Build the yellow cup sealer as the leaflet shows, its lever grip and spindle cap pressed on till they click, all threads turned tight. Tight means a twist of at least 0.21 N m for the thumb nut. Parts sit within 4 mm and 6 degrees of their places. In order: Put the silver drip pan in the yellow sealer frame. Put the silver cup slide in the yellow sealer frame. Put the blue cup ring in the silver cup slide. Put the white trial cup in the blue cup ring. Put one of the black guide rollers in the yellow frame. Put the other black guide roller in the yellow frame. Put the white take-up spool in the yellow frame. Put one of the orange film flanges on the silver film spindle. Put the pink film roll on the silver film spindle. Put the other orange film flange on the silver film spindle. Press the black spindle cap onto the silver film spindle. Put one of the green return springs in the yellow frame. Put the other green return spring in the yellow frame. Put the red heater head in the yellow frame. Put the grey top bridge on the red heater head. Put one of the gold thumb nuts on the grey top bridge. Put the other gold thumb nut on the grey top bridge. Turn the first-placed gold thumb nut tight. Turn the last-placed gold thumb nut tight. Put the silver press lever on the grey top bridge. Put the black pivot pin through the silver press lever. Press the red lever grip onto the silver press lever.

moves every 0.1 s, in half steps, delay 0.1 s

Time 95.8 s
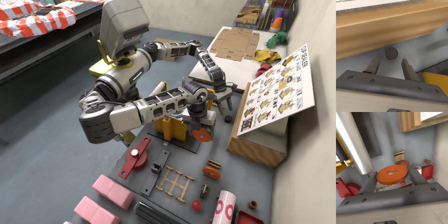C548 R522636340519598490586479455079e448579312 L573675399531581450416499446056e535626495

R478472539
R491486520
hold
hold
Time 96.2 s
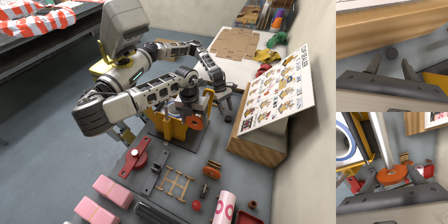C548 R518631347519598490587479455079e447576313 L573675399531581450416499446056e535626495

hold
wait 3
R504500510
R509500518
R511500522
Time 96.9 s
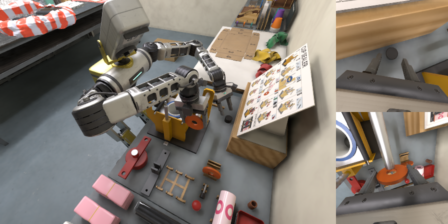C548 R519631348519598490587479455079e448576314 L573675399531581450416499446056e535626495

R511500522
R515500527
R520500537
R528500555e538488538
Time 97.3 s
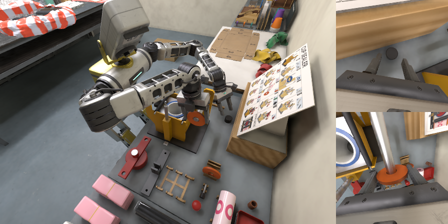C548 R522631353519598490587479454079e453576318 L573675399531581450416499446056e535626495

R537498569e548486552
R541498576e553492560
R543500580e553498562
R541500580e549500564
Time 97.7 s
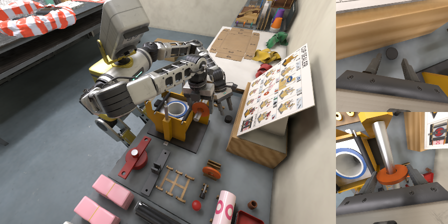C548 R529631368518598490587479454079e464574331 L573675399531581450416499446056e535626495

R539498574e545502564
R530500559
R524500543
R517500529
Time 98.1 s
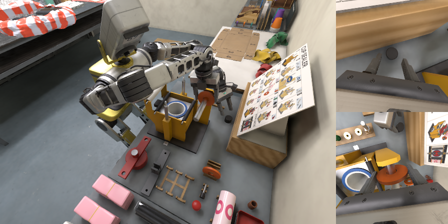C548 R537631383518598490587479454079e472575342 L573675399531581450416499446056e535626495

R513498523
R507498514
hold
hold
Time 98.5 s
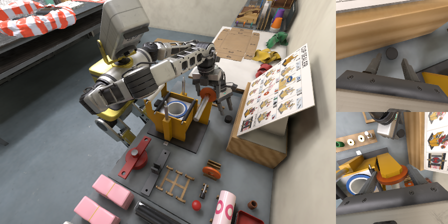C548 R539631387519598490587479455079e474576345 L573675399531581450416499446056e535626495

R500500500500500500515
hold
hold
hold
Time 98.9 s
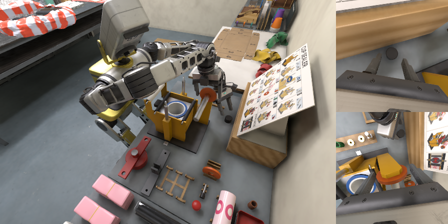C548 R539631387519598490587479455094e474576345 L573675399531581450416499446056e535626495

R498500496
R489494480
R478488461500500498500
R472492443500500496500e464484449
R471502433498500494500
